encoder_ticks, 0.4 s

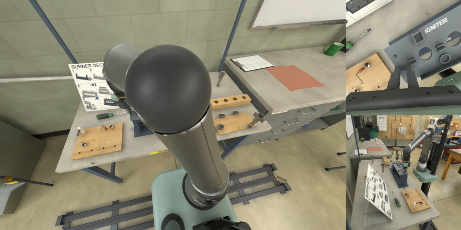R joints -68 17 -39 107 12 60 -131, 412 261 169, 0 0 -100, -41 -91 0, 14. Torso joints 432. Base. Camera 5 135 636, 59 -12 -80, -20 -98 0
1278,2237,1609,3267,2182,2735,553,14,432,0,0,2048

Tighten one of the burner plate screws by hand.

1334,2226,1677,3267,2156,2731,245,14,433,0,0,2048
